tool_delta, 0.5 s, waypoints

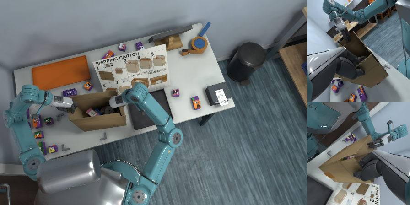R -182 1115 342, -4 97 25, -98 0 -19, 0, tips 16 41 124, 23 54 125, 3 55 125. L -423 1118 306, 2 99 -12, -98 0 -19, 0, tips 16 -39 124, 24 -51 125, 5 -52 126. Base. Camera 2226, -1 96 30, 100 1 0

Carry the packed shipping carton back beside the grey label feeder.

R500498500500500500500t502524489i497483492m501491496 L500500500500500500500t503475488i495515493m500509496 B512460514
